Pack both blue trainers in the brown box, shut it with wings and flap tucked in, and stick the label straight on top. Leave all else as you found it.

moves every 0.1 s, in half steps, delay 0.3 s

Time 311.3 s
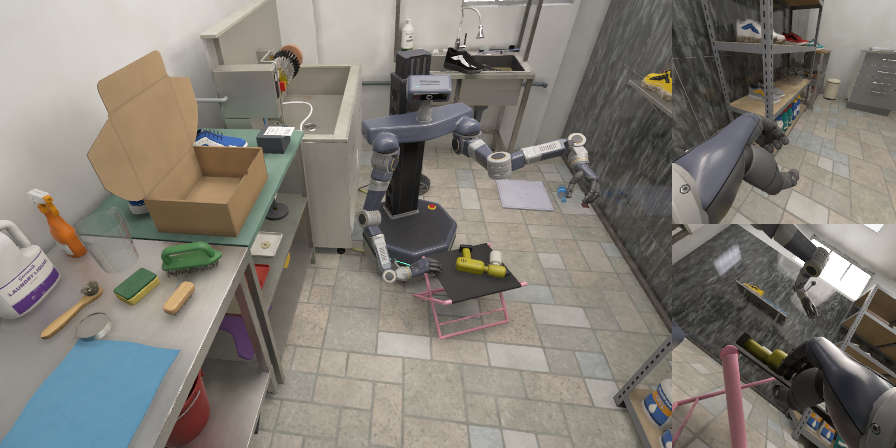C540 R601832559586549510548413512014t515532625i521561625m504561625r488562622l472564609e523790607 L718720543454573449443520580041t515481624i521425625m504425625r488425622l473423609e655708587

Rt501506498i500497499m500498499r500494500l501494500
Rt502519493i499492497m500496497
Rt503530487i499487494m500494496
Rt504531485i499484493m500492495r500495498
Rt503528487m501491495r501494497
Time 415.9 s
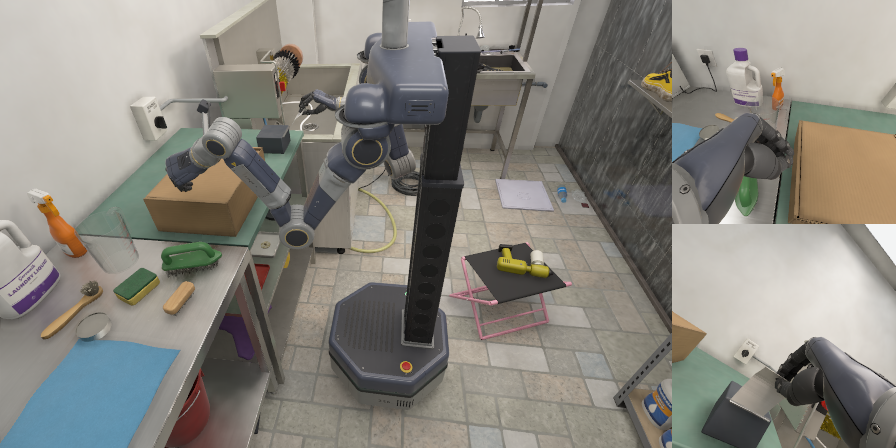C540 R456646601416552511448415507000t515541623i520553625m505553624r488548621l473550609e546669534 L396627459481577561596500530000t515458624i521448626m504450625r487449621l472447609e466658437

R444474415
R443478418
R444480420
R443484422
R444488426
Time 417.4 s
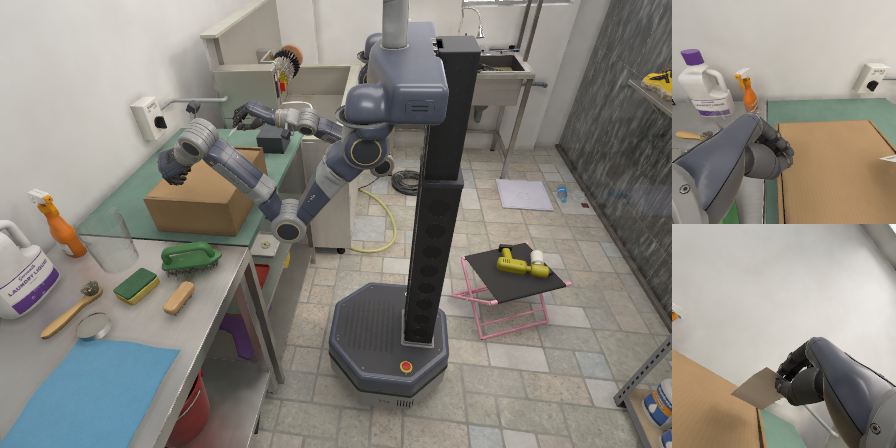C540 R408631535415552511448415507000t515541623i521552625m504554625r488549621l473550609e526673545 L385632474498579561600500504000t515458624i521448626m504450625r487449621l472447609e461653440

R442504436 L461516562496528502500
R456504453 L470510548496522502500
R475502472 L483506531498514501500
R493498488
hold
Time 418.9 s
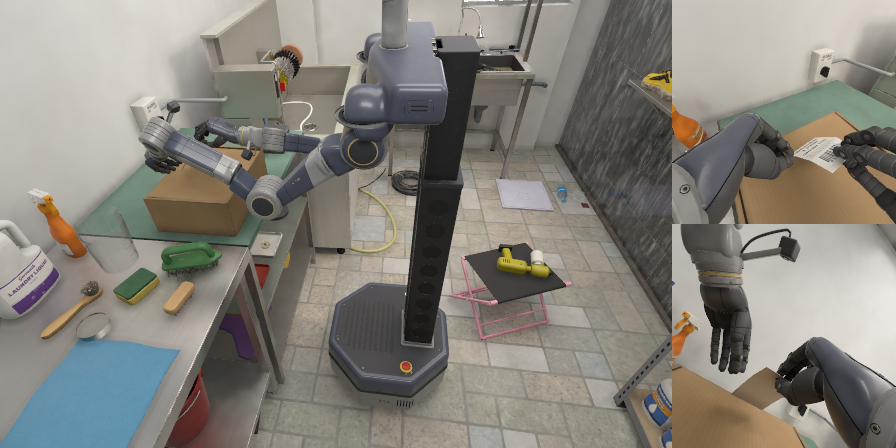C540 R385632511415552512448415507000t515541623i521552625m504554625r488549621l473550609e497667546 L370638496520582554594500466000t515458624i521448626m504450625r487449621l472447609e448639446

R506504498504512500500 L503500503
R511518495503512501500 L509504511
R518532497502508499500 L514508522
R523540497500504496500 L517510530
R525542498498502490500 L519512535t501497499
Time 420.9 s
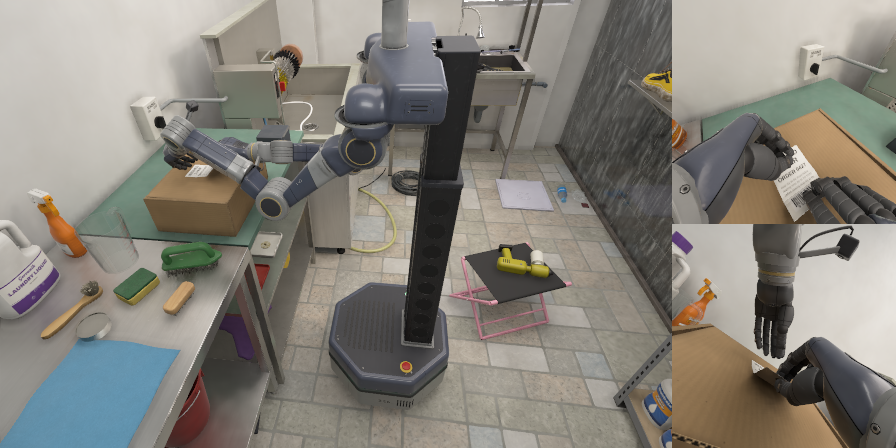C540 R393651510428567518434426513000t516541623i521552625m504553625r488550621l473550609e503669544 L377644510520582554594500466000t515458624i521448626m504450625r487449621l472447609e453644451

L505522522
L506530524
L504530520
L504530514
L503526507
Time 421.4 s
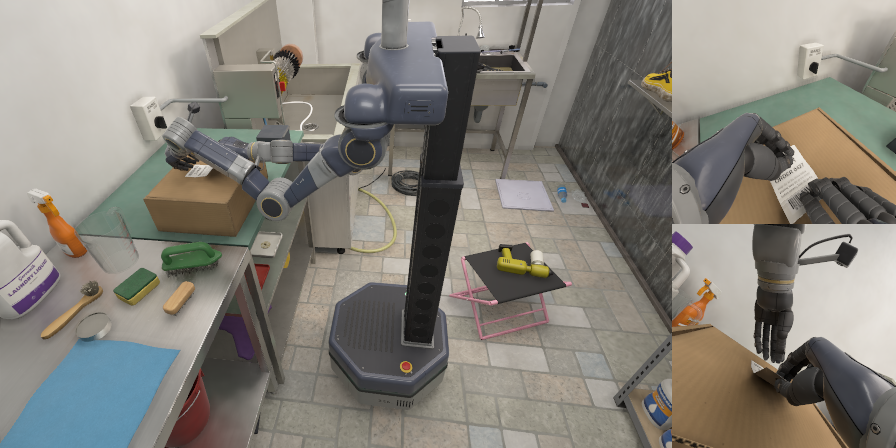C540 R393651510428567518434426513000t516541623i521552625m504553625r488550621l473550609e503669544 L377646512520582554594500466000t515458624i521448626m504450625r487449621l472447609e454645452

L505516502
Rt501505499i500496499
Rt500502500i500499500m500499500
Rt500499500i500501500m500501500r500501500l500501500
Rt500498500i500502500m500502500r500503500l500503500
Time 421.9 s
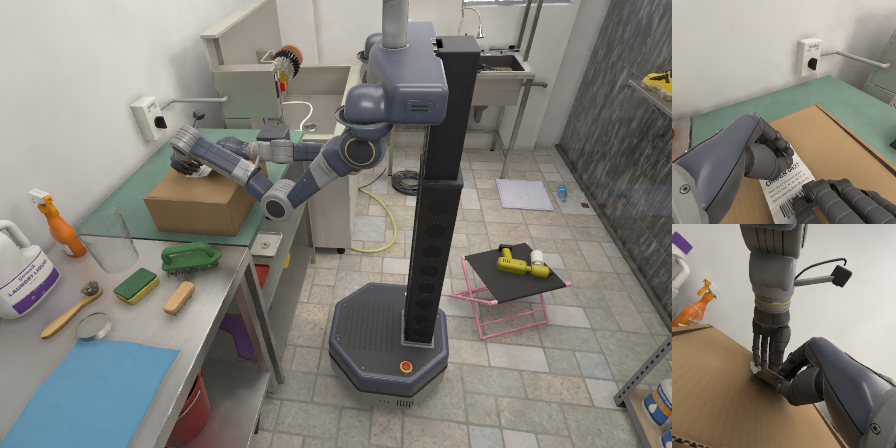C540 R394650510428567518434426513000t515541623i521552625m504553625r488550621l473550609e503669544 L377652516519582554594501466000t515458624i521448626m504450625r488451620l472447609e456647452

Rt500497500i500504500m500504500r500504500l500504500
Rt500495500i500505500m500505500r500505500l500505500
Rt500488500i500510500m500510500r500511500l500514500 Lt501496500i499504499
Rt500487500i500509500r500512501
Rt500487500l499509500 Lt501496499
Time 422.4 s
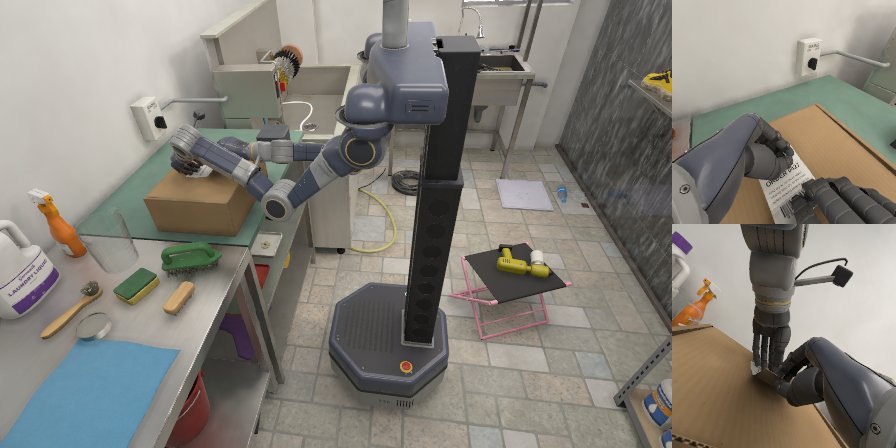C540 R394651510428567518434426513001t515539624i521554625m504556625r488553621l473553609e503669544 L377652516519582554594501466000t515458624i521448626m504450625r488452620l473447609e456647452

Rt500491500i500503501l500505500 Lt500498499i500502499
R504498498t500491500i500505501m500504500r500505500l500505500 Lt500499499
R516496497t500491500i500505500m500505500r500505500l500506500 Lt500498499
R528494495 Lt501497499
R538490492i500502500
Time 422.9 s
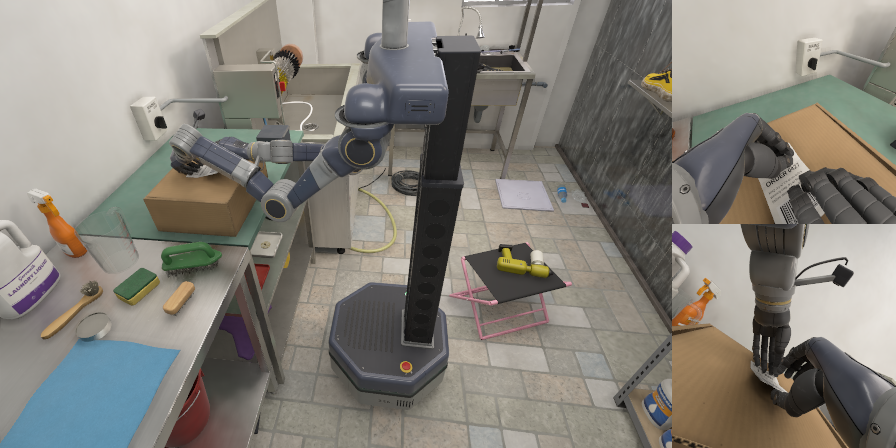C540 R393651510428567518434426513026t515524624i521565625m504565625r488566621l473567609e503669544 L377652516519582554594501466000t514458624i521449626m504450625r488452619l473448609e456647452

R541490493499500498500t499503500
R539492494499500492500t499507500
R538494492499500487500 L503510501
R534492494499500487500
R529494496500500489500
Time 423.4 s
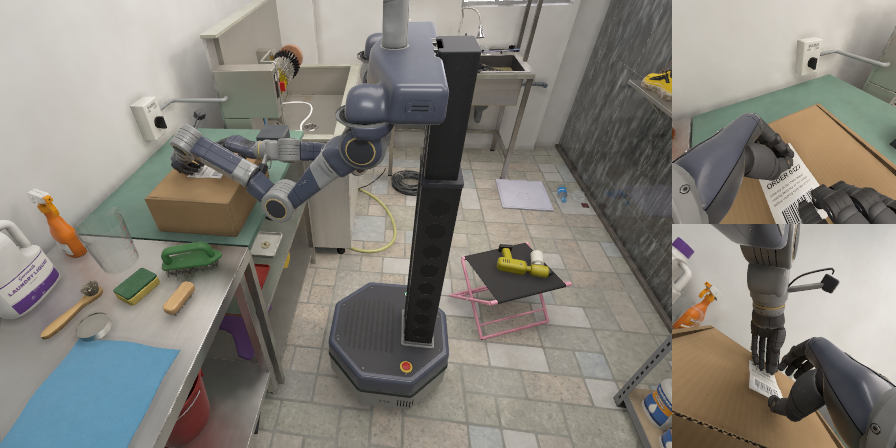C540 R400649509428567518434426513039t515516624i521570626m504570625r488571621l473573609e507671544 L377652515519582554594501466000t514460624i521451625m504451625r488453619l474447609e456647452

R516496497499500494500
R506498499
hold
Li501499500
hold
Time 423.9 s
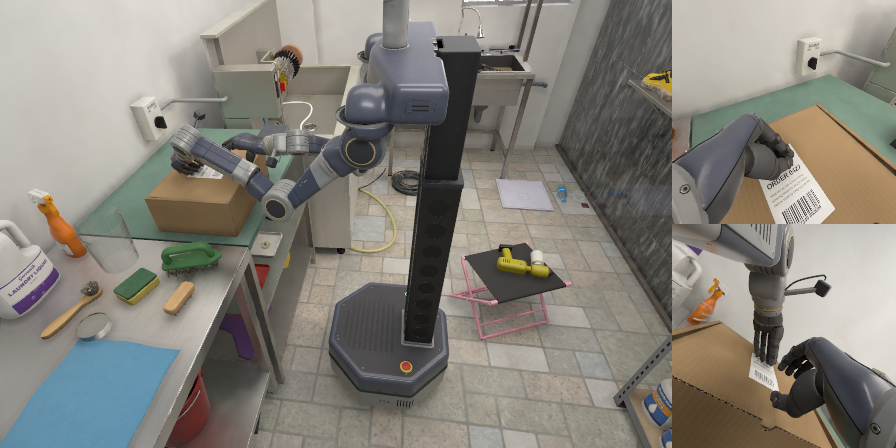C540 R408648508435574517427433513032t515523624i521570626m504570625r488571621l473573609e508671543 L377652516519582554594500466000t514460624i521451625m504451625r488453619l474448609e456647453

Lt500497499
Lt500498499i500498500
hold
hold
Lt500497499i500499500
hold
Lt500496499
hold
hold
hold
Lt501497499
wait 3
Lt500497498
hold
hold
R503492518 L513504501
R507482541 L526500500500502500500
R510472565498498501500 L542502497
R512464584498494501500 L552504495
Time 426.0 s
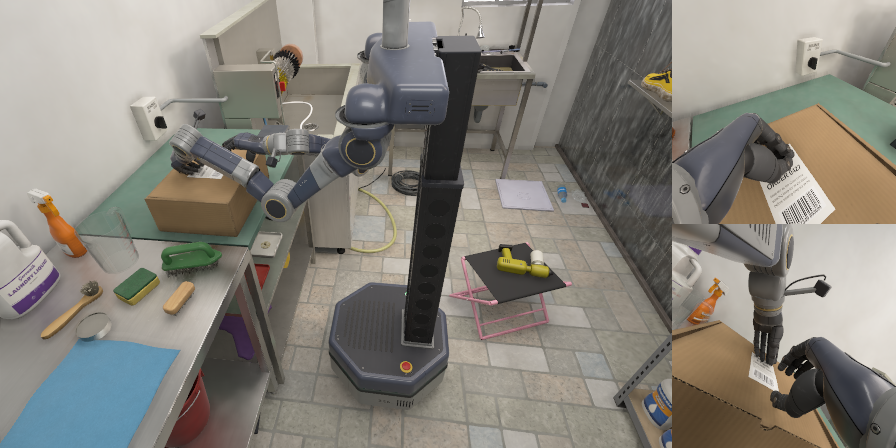C540 R408648508435574517427433514032t515523624i521570626m504570625r488571621l473573609e508671543 L377652516519582554594500466000t514461623i521451625m504451625r488453619l474448609e456647453

R509464598499490503500 L544508496
R503468603500486504500 L527512497
R499470605498482505500 L514514498
R498470603498480505500 L508512499
R498470601498480505500 L513508499
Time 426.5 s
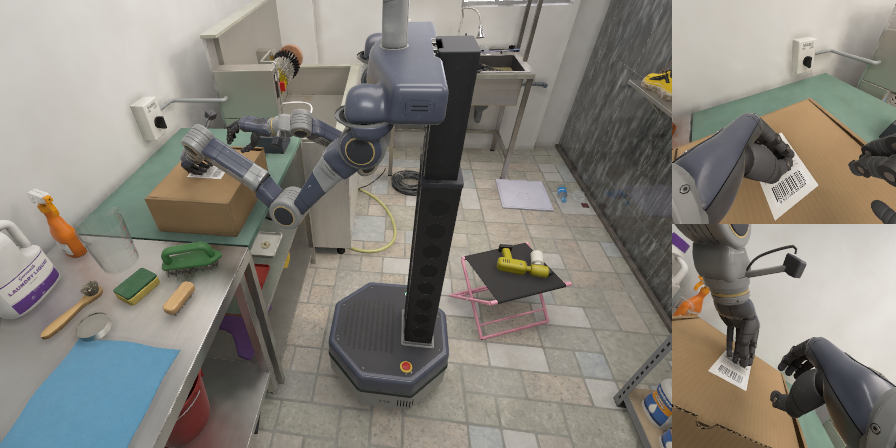C540 R410641527434574513427433511032t515523624i521570626m504570625r488571621l473573609e515672546 L386652515519582554594501466000t514461623i521452625m504451625r488450621l472447609e461653451

R499472594498480505500 L523504497
R501478574498484505500 L539502494
R502482549500488504500 L549504492
R502490525 L541508493
R502496506500498500500 L526512495
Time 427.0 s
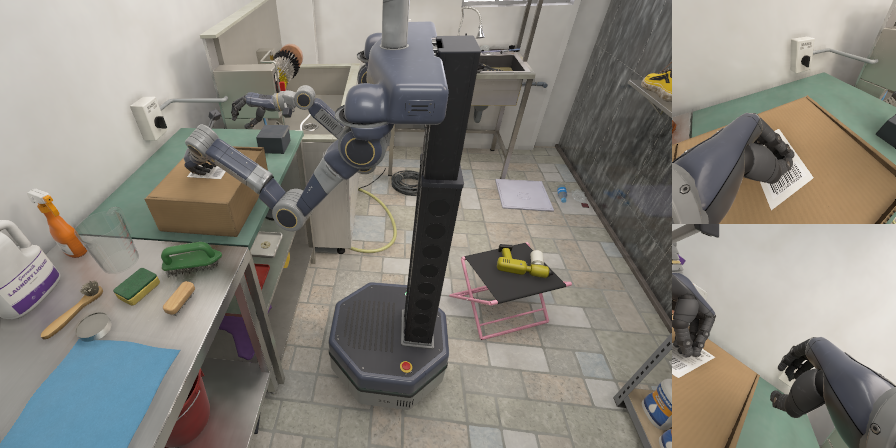C540 R409633555430571500429430499032t515523624i521570626m504570625r488571621l473573609e515672550 L389652514519582554594501465000t514461623i521452625m504451625r488450621l472447609e463654451

R501500497 L514512498
L510510498i501495501
L506496493t500501500i501491502m500495500r499495502l499496501
L504478485500500496500t500511501i501485502m500487502r499491501l499491501
L501452467501494497500t500517501i502480501m500483502r499481502l500487500
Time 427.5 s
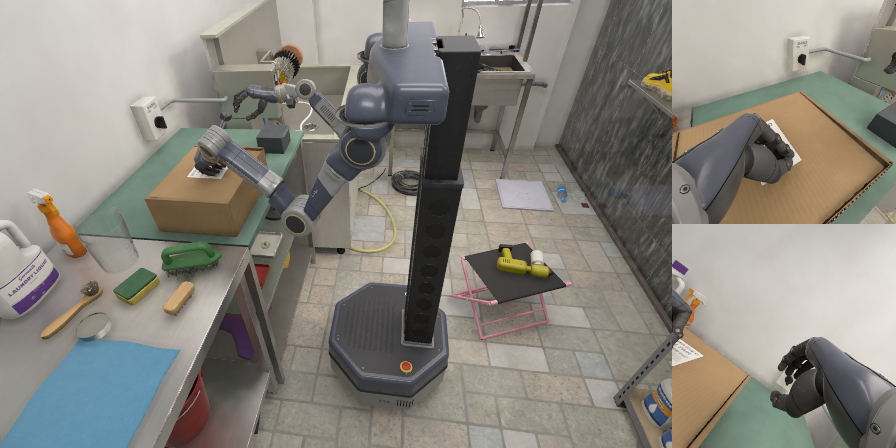C540 R409630562428570496430428496032t515523624i521570626m504570625r488571621l473573609e513671553 L396652513518582554594502466000t514461623i521452625m504451625r488450620l472447609e468658450

L500436450503486501500i500484499m500489499r501486500l501485499
L502448434504478500500t501508500i499490499m500491499r501490500
L503466425506470499500l500494500
L503476420506468499500
L504478422506468499500i500500499
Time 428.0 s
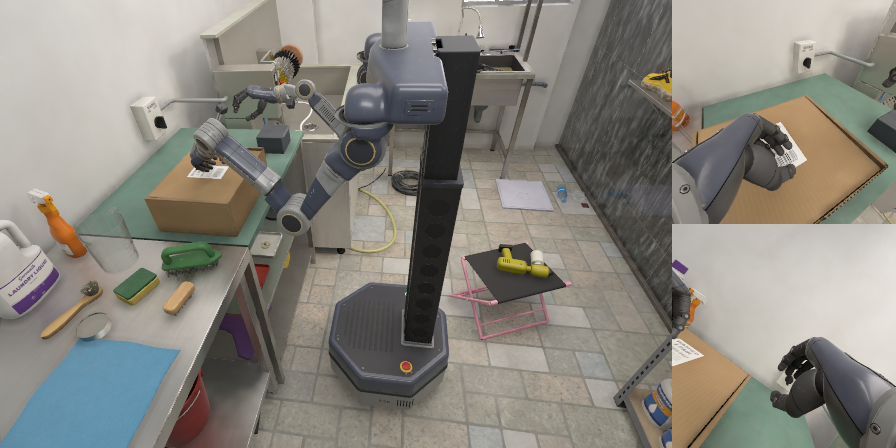C540 R409631562429570496430428496032t515523624i521570626m504570625r488571621l473573609e513671553 L397644507517582555595501470025t514474624i523433627m504436626r487434622l472434609e465657449

L503480425506468499500
L503480425504468500500t501499500i500501499
L505480424504468498500
L505480426504468500500
L504480429504468500500
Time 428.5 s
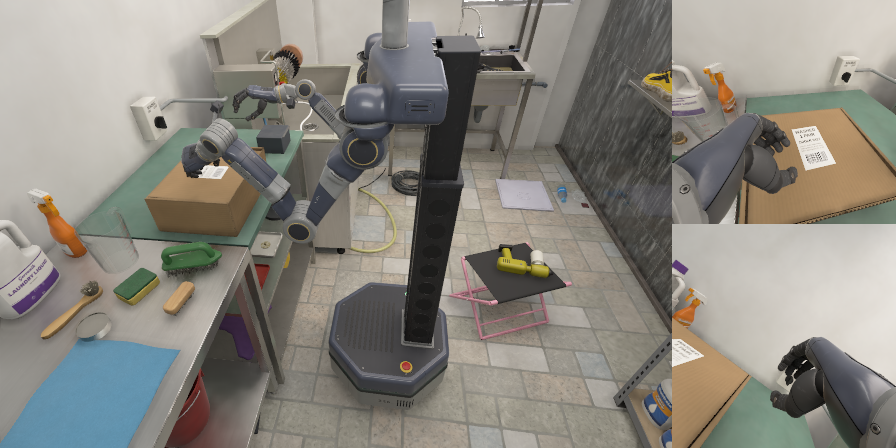C540 R409631561429570496430428496032t515523624i521570626m504570625r488571621l473573609e513671553 L396636486499578563600501500032t514477624i521430625m504431625r488431622l472428609e469660444

L502482434504470500500
L501486447504478500500
L502490464502486499500
L503494481502492499500
hold
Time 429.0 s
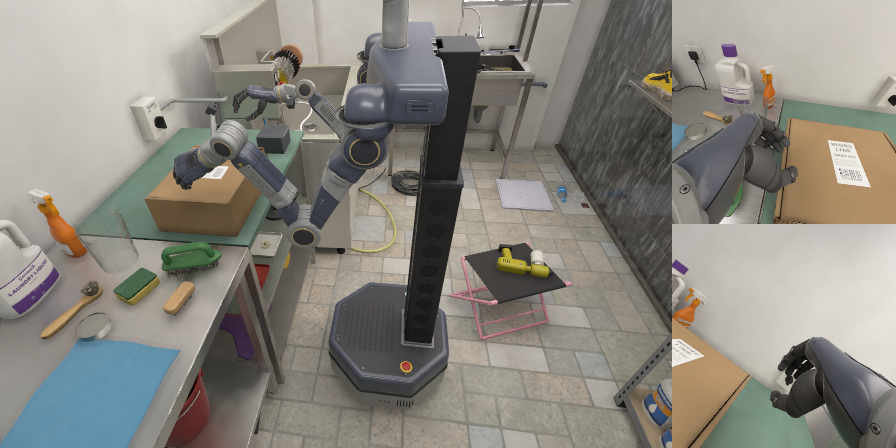C540 R409631561429570496430428496032t515523624i521570626m504570625r488571621l473573609e513671553 L396631466480575563595501530031t515476624i521430625m504431625r488431622l472428609e471661441

hold
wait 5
B500500499
B498500495
B496499489
R504498498 B495499483
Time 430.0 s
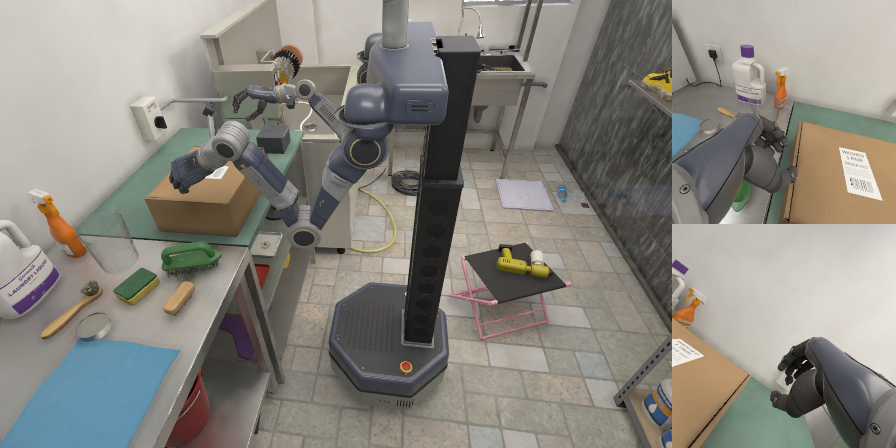C540 R409631561429570496430428496032t515523624i521570626m504570625r488571621l473573609e513671553 L396630461475574563593500537031t515476624i521430625m504431625r488431622l472428609e470661441

B494499477
B491499471
B489499466
B488499461
B487499455
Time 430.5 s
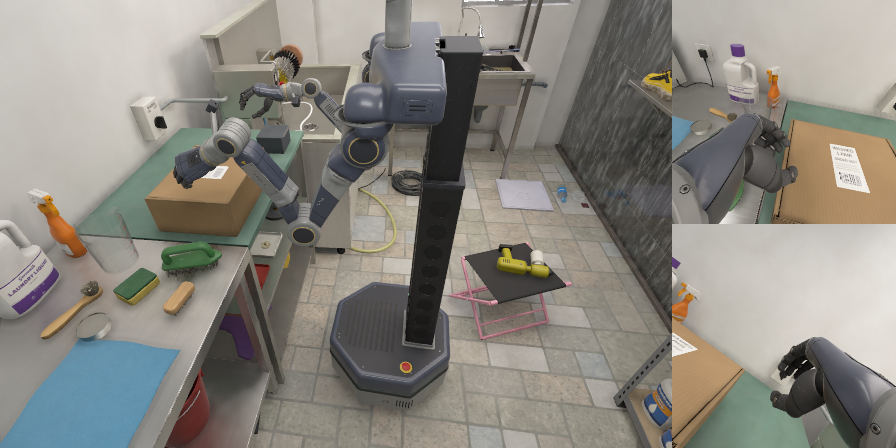C540 R415630568428570499430428499032t515523624i521570626m504570625r488571621l473573609e518671554 L397630469479574564595500532031t515476624i521430625m504431625r488431622l472428609e470661444

B486498450
B484498446
B482498442
B481499437
B480498433
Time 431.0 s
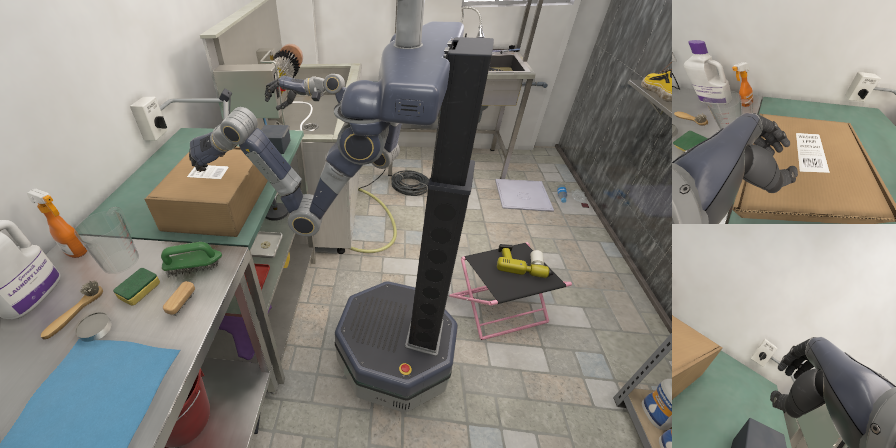C540 R435631585429570511431428510032t515523624i521570626m504570625r488571621l473573609e536671555 L403630490489574566599500517031t515476624i521430625m504431625r488431622l472428609e471661455

B479498430
B478498427
B477499424
B477498422
B476498420
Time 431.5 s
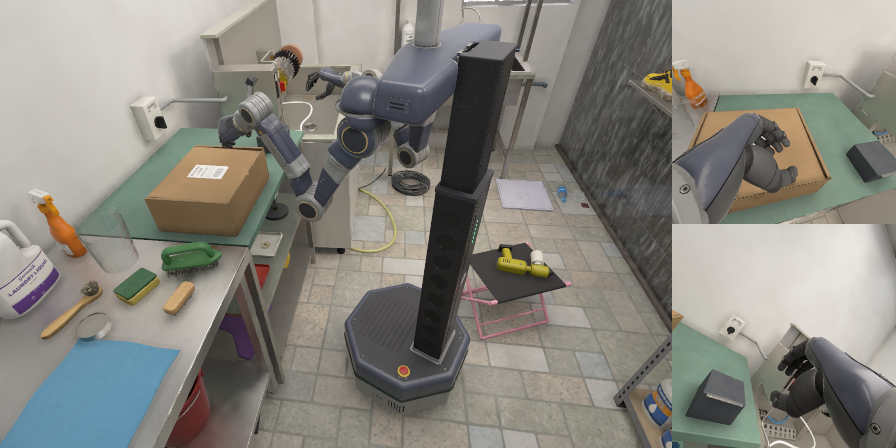C540 R473631606434570528435428527032t515523624i521570626m504570625r488571621l473573609e563671553 L418630522505574567600500492031t515476624i521430625m504431625r488431622l472428609e476661471

B475498418
B475499416
B475498416
B475498415
B474498415
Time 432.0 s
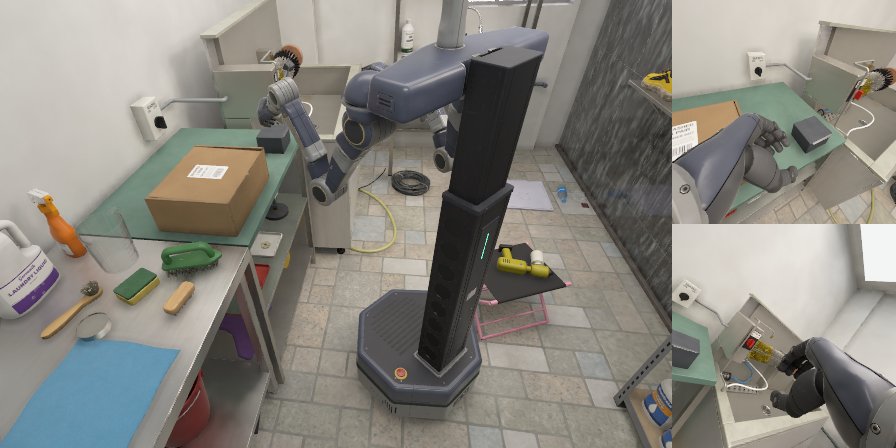C540 R524631619445570546446428545032t515523624i521570626m504570625r488571621l473573609e594671541 L446630555525574562593500463031t515476624i521430625m504431625r488431622l472428609e486661488

B474499416
R500498496 B475498417
B476498418
B476498420
B476498422
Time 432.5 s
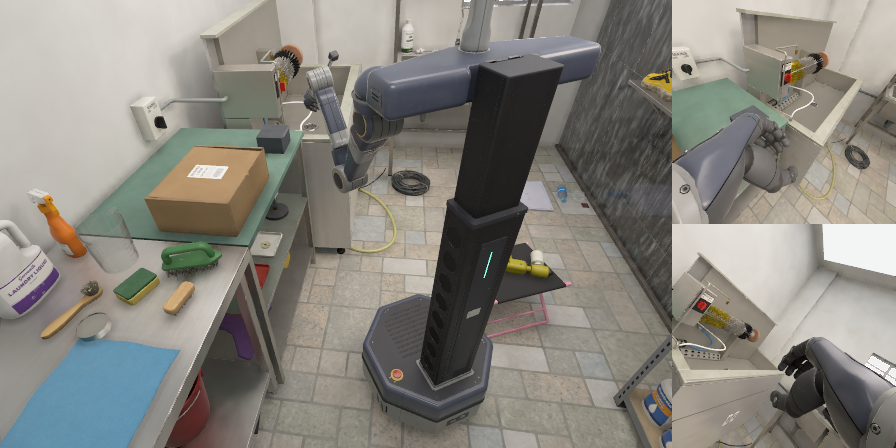C540 R581631614463570561464428560032t515523624i521570626m504570625r488571621l473573609e622671518 L487630578544574551576500435031t515476624i521430625m504431625r488431622l472428609e503661503

B477498424
B478499427
B479499430
B480498433
B482498437
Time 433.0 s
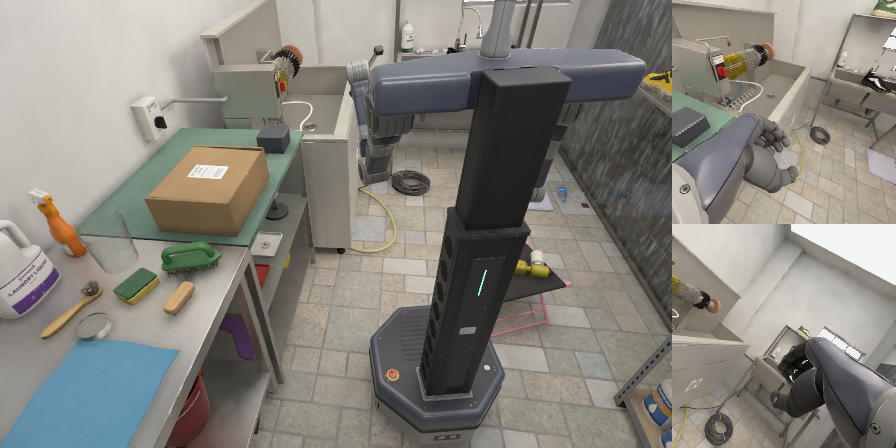C540 R630631593483570570483428568032t515523624i521570626m504570625r488571621l473573609e640671489 L529630588557574535553500415031t515476624i521430625m504431625r488431622l472428609e522661511

B483498442
B484499446
B485499451
B487499456
B488498461
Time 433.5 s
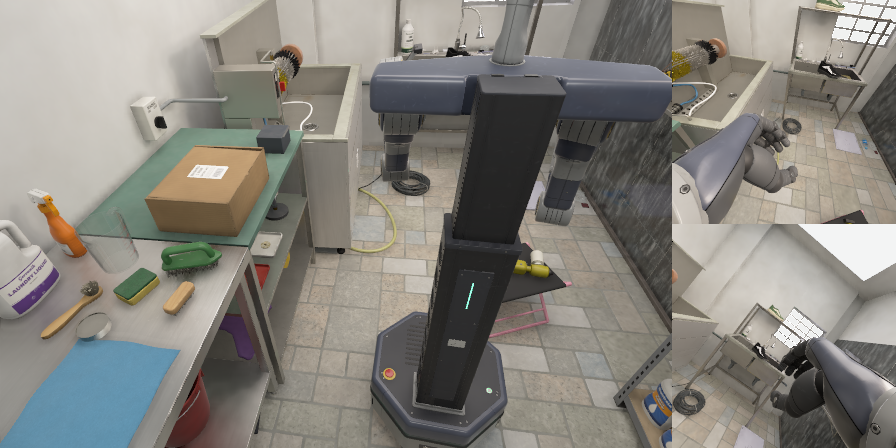C540 R664631566501570572501428570032t515523624i521570626m504570625r488571621l473573609e648671463 L565630586564574520530500405031t515476624i521430625m504431625r488431622l472428609e539661513

B490498466
B491499471
B493500477
B495499483
B497499489
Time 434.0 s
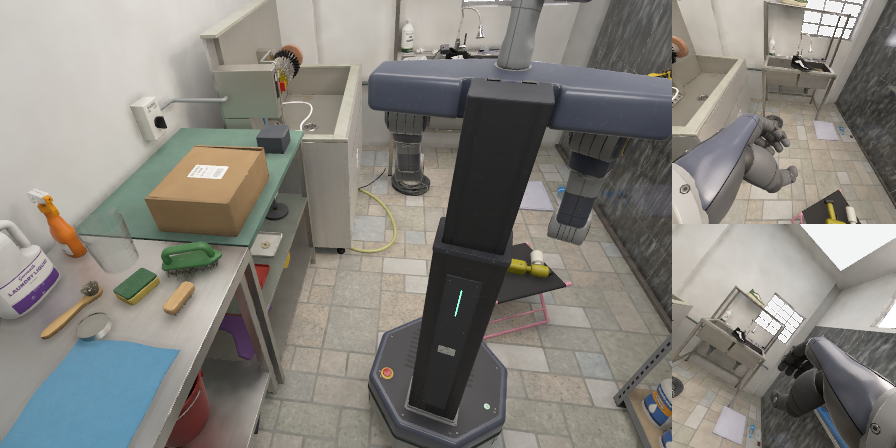C540 R682631544512570571512428569032t515523624i521570626m504570625r488571621l473573609e649671445 L587630579567574509514500401031t515476624i521430625m504431625r488431622l472428609e550661512

B498500495
hold
hold
hold
hold
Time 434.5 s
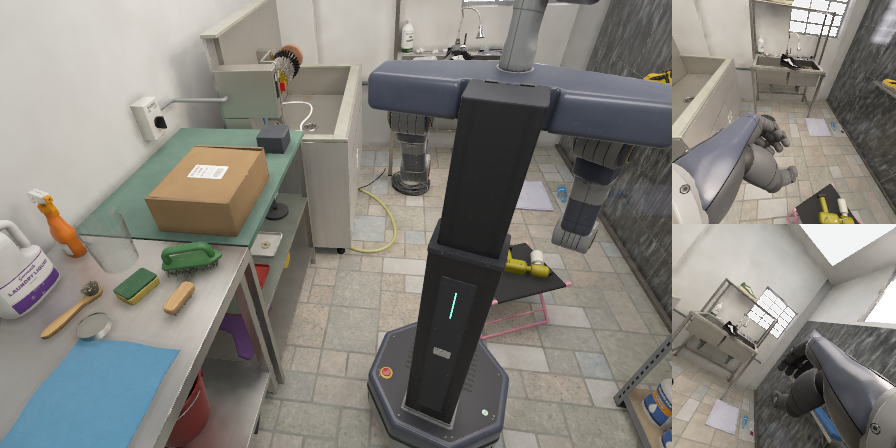C540 R687631535516570570516428568032t515523624i521570626m504570625r488571621l473573609e649671438 L595630576567574506508500400031t515476624i521430625m504431625r488431622l472428609e554661511

hold
hold
R499502498 L499504498
R499510498e501510502 L499510498e500510500
R499518498e503520503 L499516498e502518504
R499522498e503526503 L499522498e502524504
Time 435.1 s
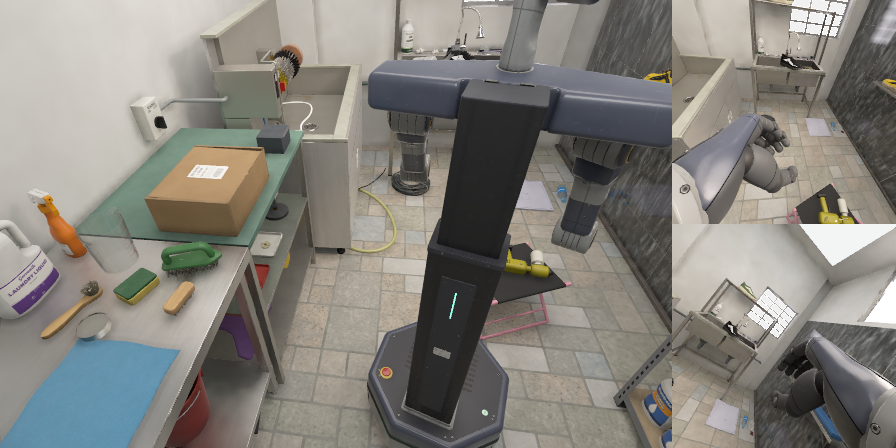C540 R687631536517570570516428568032t515523624i521570626m504570625r488571621l473573609e649671438 L595630576567574506508500400031t515476624i521430625m504431625r488431622l472428609e554661511

R499526498e503530501 L499528498e501528502
R497534499e501536502 L499534498e501536502
R499540498e500540500 L499540498e500540500
R499544498e497542497 L497544499e498544496
R499550498e493542494 L497550499e496546491
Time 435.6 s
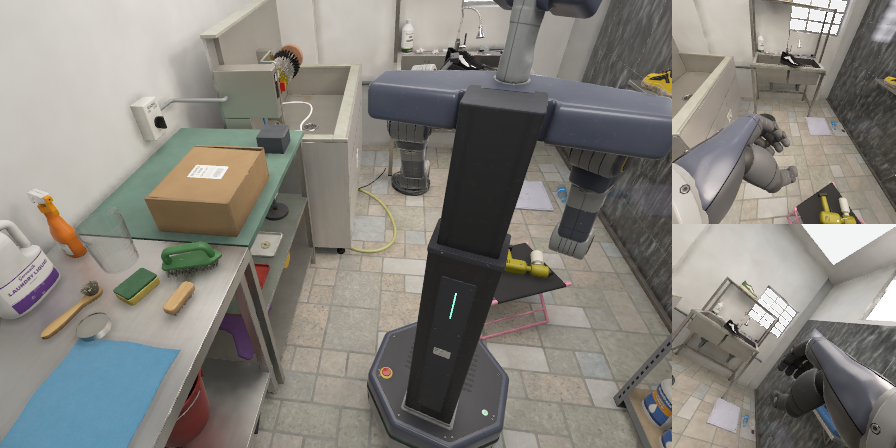C540 R687637536517570570516428568032t515523624i521570626m504570625r488571621l473573609e649677438 L595637576567574505508500400031t515476624i521430625m504431625r488431622l472428609e554667511

R499546498e497542497 L499544498e498544496
R499540498e500540500 L499540498e500540500
R499536498e503540501 L499538498e501540502
R499538498e503540501 L499538498e501540502
R499538498e501540502 L499538498e501540502
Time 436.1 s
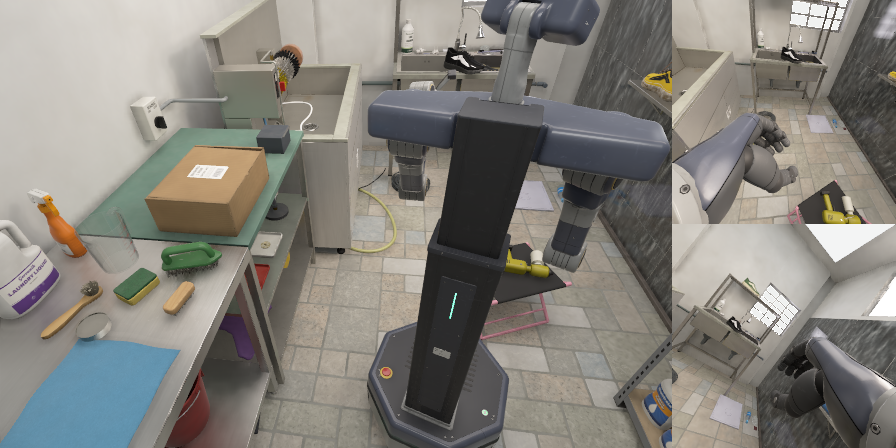C540 R687650536517570570516428568032t515523624i521570626m504570625r488571621l473573609e648688437 L595649576567574506508500400031t515476624i521430625m504431625r488431622l472428609e553678510

R499540498e500540500 L499540498e500540500
R498538496e501540502 L499538498e501540502
R499538498e501540502 L498538496e501540502
R497538499e503540501 L499538498e501540502
R497540499e500540500 L499540498e500542500
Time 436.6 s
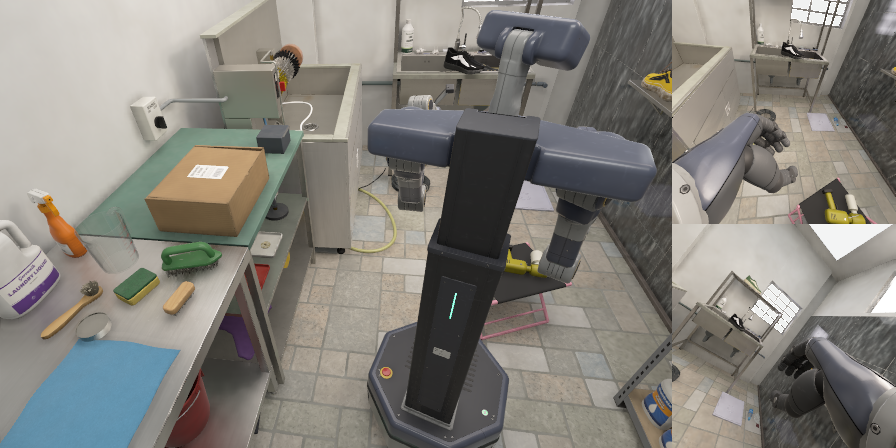C540 R687661536517570570516428568032t515523624i521570626m504570625r488571621l473573609e648699437 L595660576567574506508500400031t515476624i521430625m504431625r488431622l472428609e553690509

R499540498e500540500 L499540498e500540500
R499538498e503540501 L499538498e500540500
R499538498e503540501 L499536498e501540502
R499540498e500540500 L499540498e500540500
R499540498e500540500 L499542498e499540498
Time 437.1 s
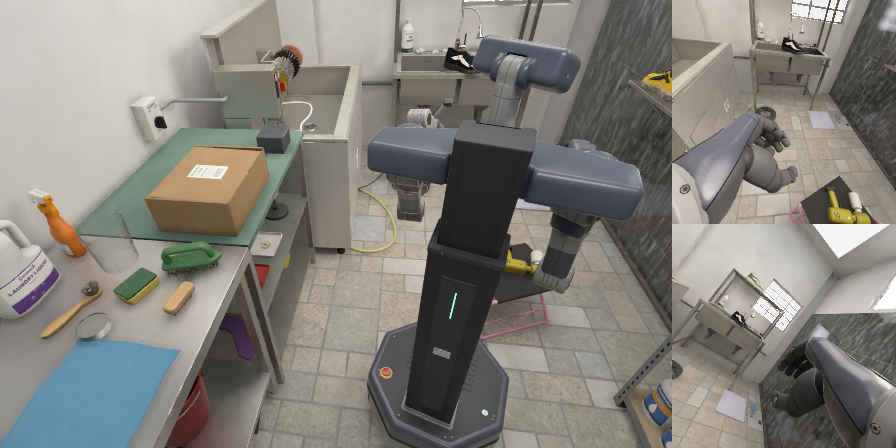C540 R687672536517570570516428568032t515523624i521570626m504570625r488571621l473573609e648710437 L595672576567574506508500400031t515476624i521430625m504431625r488431622l472428609e553701509

R499538498e501540502 L499540498e500540500
R499538498e501540502 L499538498e501540502
R499538498e503540501 L499536498e501540502
R499538498e503540501 L497536499e501538502
R499540498e500540500 L497540499e500540500
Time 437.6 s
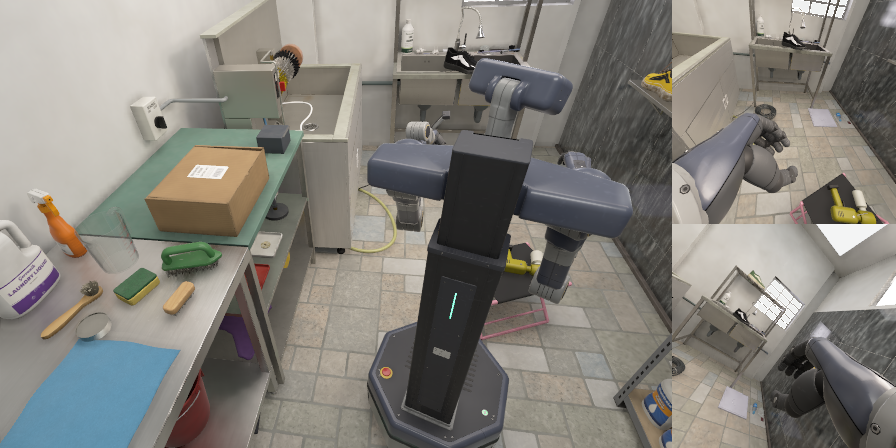C540 R687683536517570570516428568032t515523624i521570626m504570625r488571621l473573609e648721437 L595683576567574506508500400031t515476624i521430625m504431625r488431622l472428609e553712509

R499540498e501540502 L499540498e500540500
R499538498e502540504 L499538498e501540502
R499538498e501540502 L499540498e500540500
R499538498e503540501 L499538498e500540500
R499538498e503540501 L499538498e501540502
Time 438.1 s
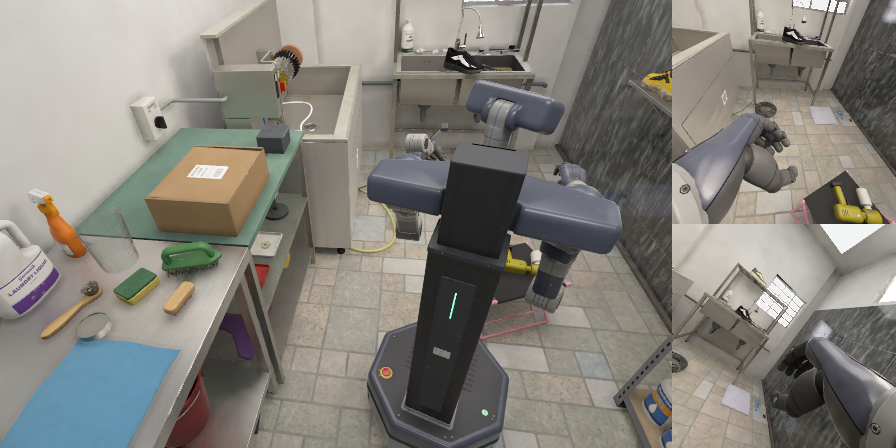C540 R687695535517570570516428568032t515523624i521570626m504570625r488571621l473573609e648733437 L595694576567574505508500400031t515476624i521430625m504431625r488431622l472428609e553723510

R499540498e501540502 L499540498e501540502
R499540498e501540502 L499540498e500540500
R499542498e500540500 L499542498e499542498
R499540498e501540502 L499540498e500540500
R500538500e501540502 L500538500e501540502
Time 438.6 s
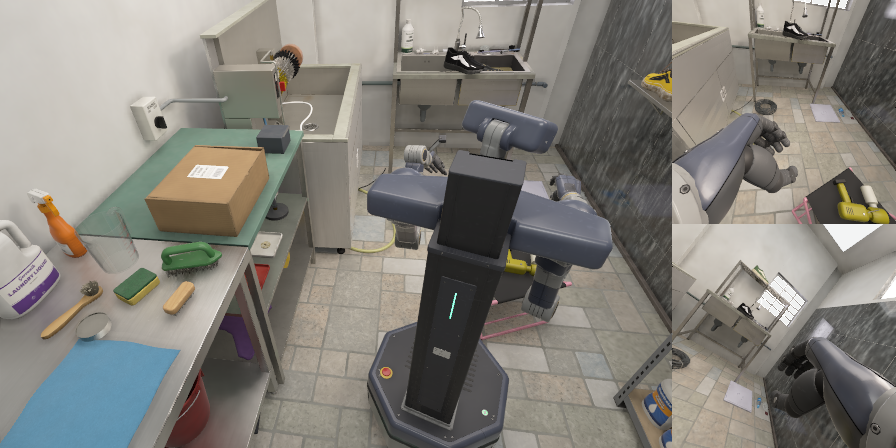C540 R687706535517570570516428568032t515523624i521570626m504570625r488571621l473573609e648744437 L595705576567574505508500400031t515476624i521430625m504431625r488431622l472428609e553734510

R500538500e503540501 L500538500e501538502
R499540498e502540499 L499540498e500540500
R499538498e500540500 L499538498e500540500
R497538499e501540502 L499538498e500540500
R497538499e501540502 L499538498e501540502
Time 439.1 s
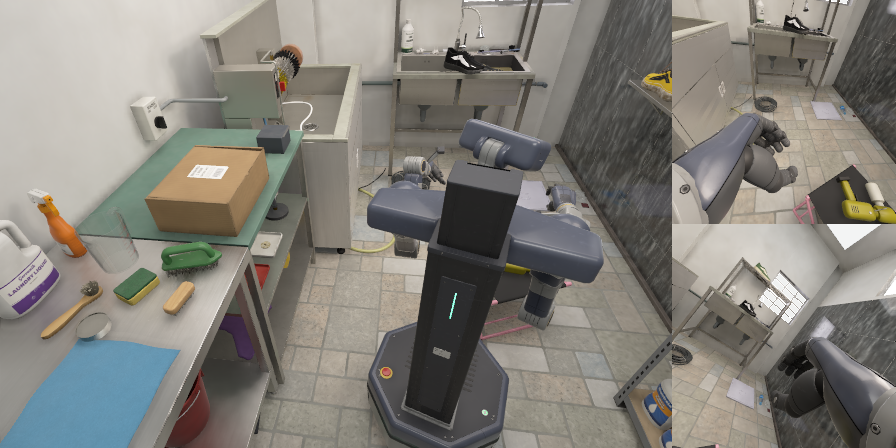C540 R687717536517570570516428568032t515523624i521570626m504570625r488571621l473573609e648755437 L595716576567574506508500400031t515476624i521430625m504431625r488431622l472428609e553746510

R499534498e504540505 L499534498e502538504
R499528498e509538507 L499528498e504534509
R499522498e507530506 L499522498e503528507
R499516498e503520503 L500516500e502518504
R499508498e500510500 L499510498e500510500
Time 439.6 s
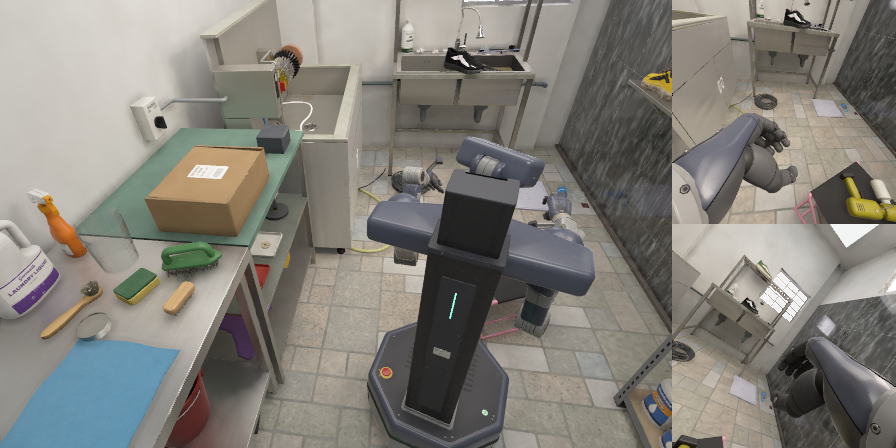C540 R687727535516570570516428568032t515523624i521570626m504570625r488571621l473573609e648766438 L595727576567574506508500400031t515476624i521430625m504431625r488431622l472428609e553756510

hold
hold
R500502500
R500506500 L498506501
R499518498e500518500 L498518501e500518500
R499534498e501536502 L499534498e501536502
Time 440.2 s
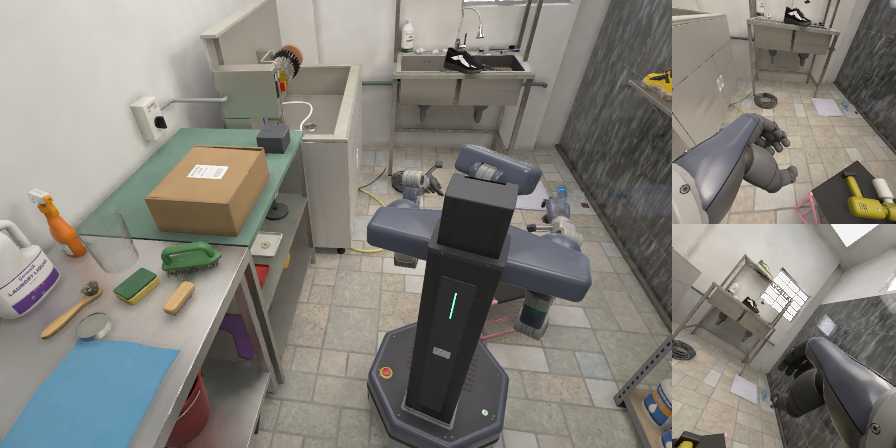C540 R687730535517570570516428568032t515523624i521570626m504570625r488571621l473573609e649771439 L595730576567574506508500400031t515476624i521430625m504431625r488431622l472428609e554761511

R500546500e499544498 L499546498e499546498
R500552500e493544494 L500550500e498548490
R499548498e493542494 L499546498e498544494
R499538498e500540500 L499540498e500540500
R499536498e503540501 L499538498e501540502
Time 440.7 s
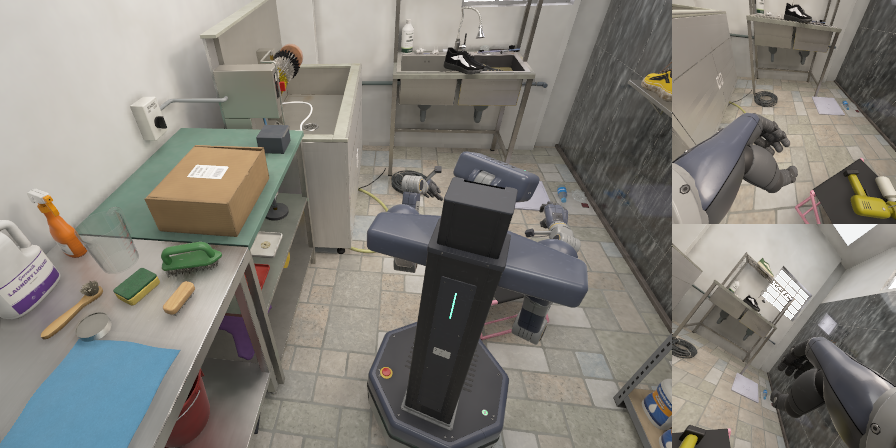C540 R687737536517570570516428568032t515523624i521570626m504570625r488571621l473573609e648777438 L595737576567574505508500400031t515476624i521430625m504431625r488431622l472428609e554768510

R499534498e503540503 L500534500e502538504
R499524498e510536509 L500524500e503530512
hold
L499500498
hold
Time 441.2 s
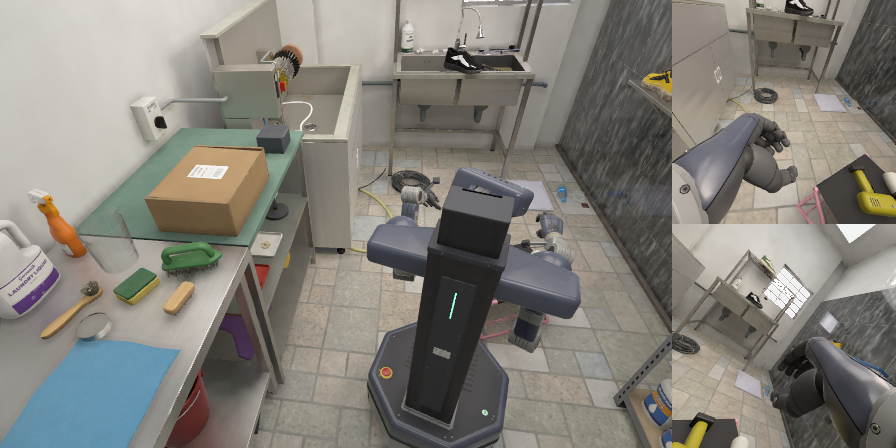C540 R687749535517570570516428568032t515523624i521570626m504570625r488571621l473573609e648789438 L595749576567574506508500400031t515476624i521430625m504431625r488431622l472428609e553779510

hold
hold
L508518492506504499500t500507500i500493500m500493500r500493500l500493500
L516538487513508501500t500509500i500491500m500491500r500491500l500491500
L524556481520512500500
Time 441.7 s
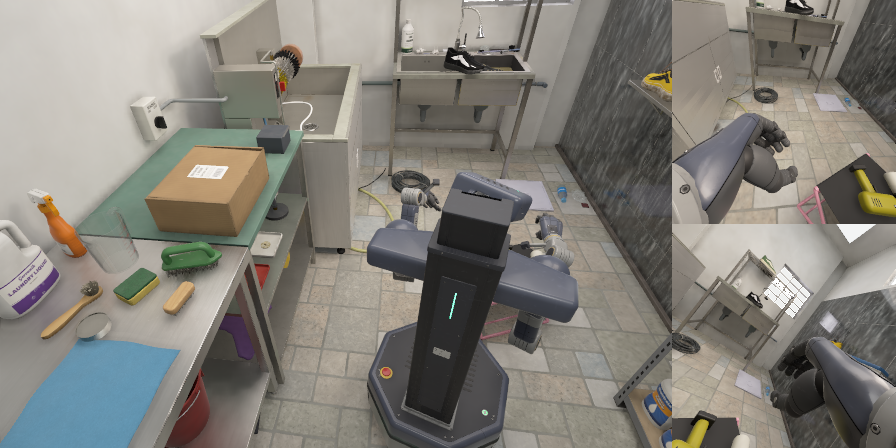C540 R687750535517570570516428568032t515523624i521570626m504570625r488571621l473573609e649791438 L595750576567574506508500400031t515476624i521430625m504431625r488431622l472428609e554781511

L529568477526516500500
L530572474529520501500
L529570472530520500500
L528568473530520500500
L524566475532520499500
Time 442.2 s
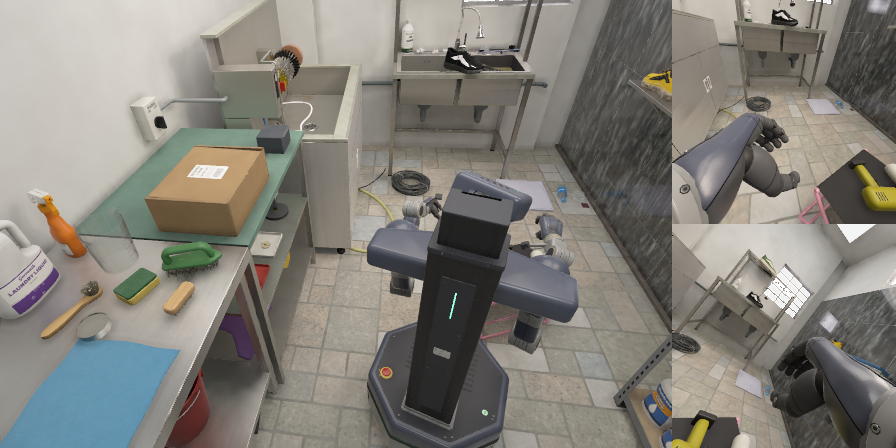C540 R687750535516570570516428568032t515523624i521570626m504570625r488571621l473573609e649791438 L600761573567573510499514401048t515484624i521422625m504422625r488422622l472419609e549789495

L522564475532520497500
L522560475530520498500
L520558476530520500500
L520558476530520500500
L520558476530520500500
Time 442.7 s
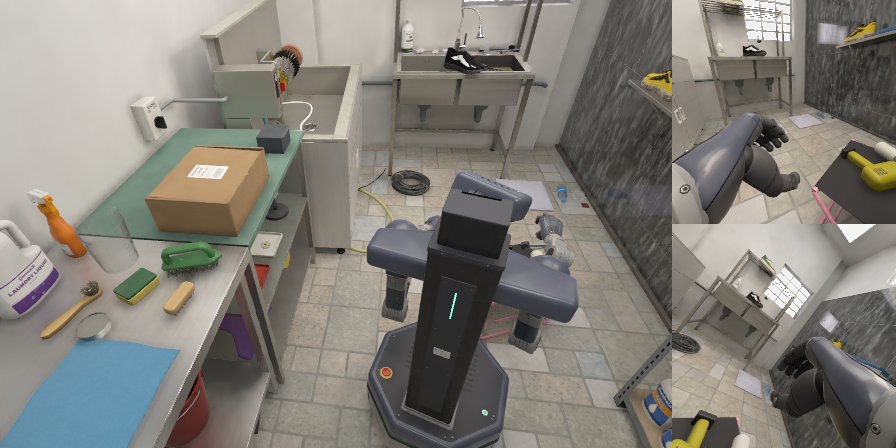C540 R687750535516570570516428568032t515523624i521570626m504570625r488571621l473573609e649791438 L608780566570570517480542411048t515485624i521421625m504422625r488422622l472419609e540793471

L521556478532520499500
L519556479533520501500
L518556477531520502500
L520554476530520500500
L522552480532520499500
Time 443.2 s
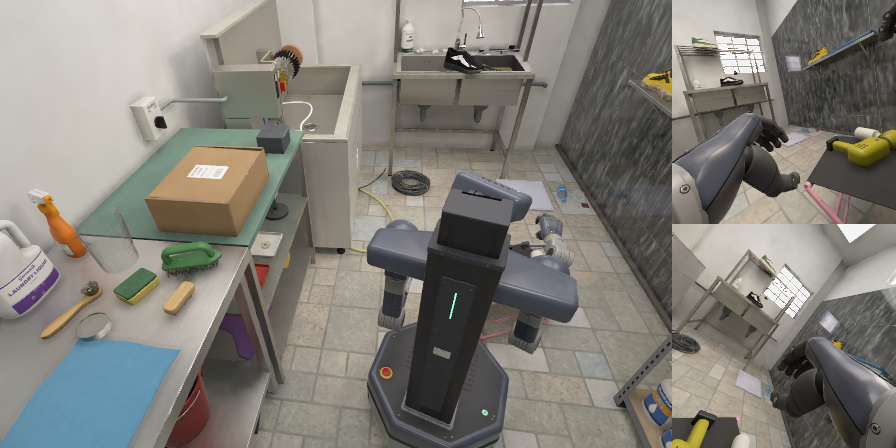C540 R687750535516570570516428568032t515523624i521570626m504570625r488571621l473573609e649791438 L614796560574564523465564432048t515485624i521421625m504422625r488422622l472419609e536792462

L522554480532520499500
L522556480530520500500
L525558483530520500500
L527558486529518501500
L526552489522514501500
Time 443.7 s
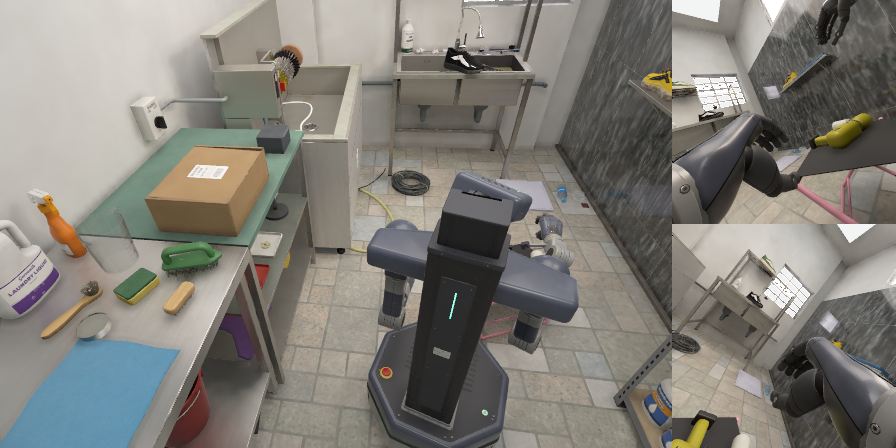C540 R687751535517570570516428568032t515523624i521570626m504570625r488571621l473573609e649791438 L620811554578557526455580461048t515485624i521421625m504422625r488422622l472419609e537792464

L524540494513508501500
L514520498507504501500
hold
hold
L498500501
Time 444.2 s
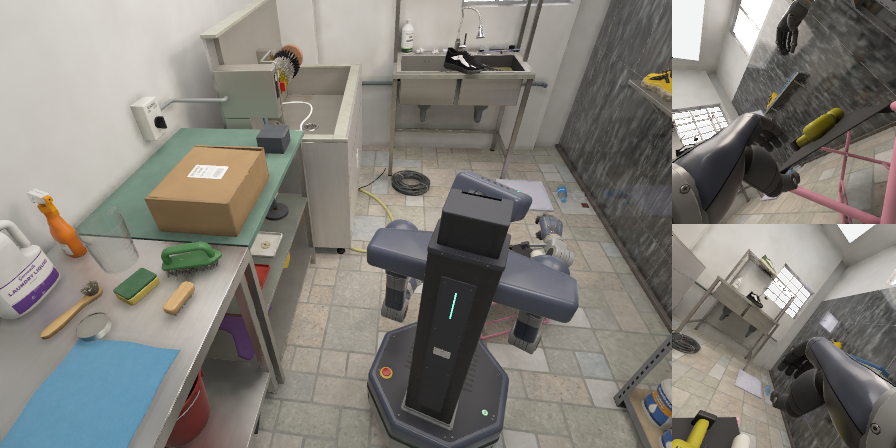C540 R687751535517570570516428568032t515523624i521570626m504570625r488571621l473573609e649791438 L627826551581551527451586486048t515485624i521421625m504422625r488422622l472419609e541793474

hold
L503500501t500496500i500504500m500504500r500504500l500504500
L514506503t500495500i499502500m500501500
L528514505t501487499i499506500m500503500
L541518509t500498500i500501500
L544518512t500492499i500505500m500504499r500505500l500505500
